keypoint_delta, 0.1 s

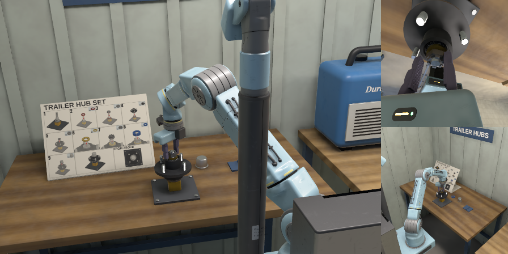R -80 635 1285, 1 100 0, 69 0 73, 39. Base. Camera 791, -2 39 92, 100 4 0

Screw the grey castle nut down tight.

R502500501501500500498500502 B500500500
